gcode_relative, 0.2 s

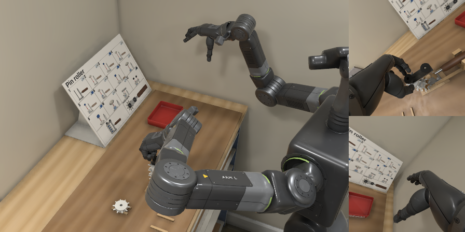R 597 -182 331, 38 0 -92, 92 0 38, 96, tips 15 -12 123, 21 106 124, 4 106 125, -13 107 122, -28 104 102. L 455 228 158, 0 1 -100, -97 -23 0, 33, tips 14 -23 124, 24 -71 125, 7 -71 125, -10 -41 64, -22 -39 58. Base. Camera -148 914 1100, 47 -61 -64, -78 -62 1

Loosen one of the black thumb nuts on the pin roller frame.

T1 G91 G1 X0.1 Y0.6 Z0.1
T2 G91 G1 X-0.3 Y0.7 Z0.3 A0.0 B-0.1 C-19.7 S32.9
T2 M100 (ring) -0.1 -0.1 1.3
T2 M100 (little) 0.4 0.1 1.2
